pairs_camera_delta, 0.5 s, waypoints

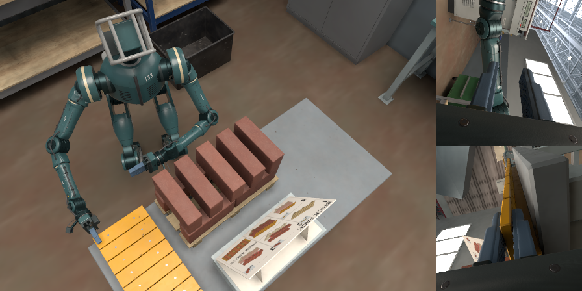R -516 416 1483, 62 69 -37, -4 50 86, 10. L -400 126 1593, -83 46 -31, 5 -50 -86, 26. Base. Camera 1536, 4 -50 -86

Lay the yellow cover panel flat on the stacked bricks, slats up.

R: position x=-102 y=-113 z=+59 rotation rx=-0.3 ry=+0.5 rz=-0.5 grip=-10 | L: position x=+7 y=+18 z=-9 rotation rx=-0.4 ry=+0.1 rz=+0.0 | base forward=+0 left=+0 turn_left=+0.0
